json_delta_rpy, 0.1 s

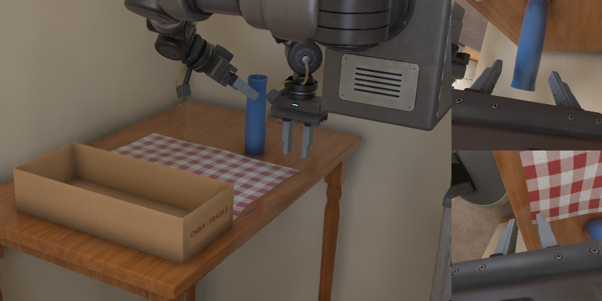R 300 -156 63, 0 1 -100, 100 -5 0, 32. L 459 -213 157, -47 -63 -61, 80 -59 0, 78. Base. Camera -249 1207 628, 43 -82 -36, -88 -48 3

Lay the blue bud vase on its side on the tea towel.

{"left": {"position": {"x": -4.5, "y": -6.4, "z": -7.3}, "grip": 0.62}}
